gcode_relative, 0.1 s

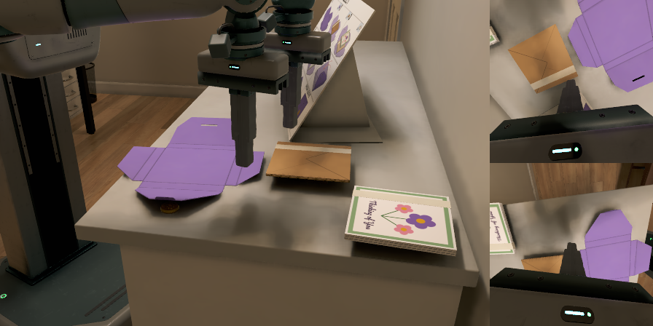R 745 -146 895, 1 0 -100, -99 -10 -1, 0. L 726 40 893, 0 0 -100, -99 -10 0, 0. Base. Camera 1136 -725 1224, -50 75 -44, 83 55 -2

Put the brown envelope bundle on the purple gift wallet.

T1 G91 G1 X0.3 Y-0.7 Z-0.4 A0.0 B0.0 C0.0 S0.5
T2 G91 G1 X0.3 Y-0.7 Z-0.2 A0.0 B0.0 C0.0 S0.3
M100 (base) 7.8 -24.5 2.2
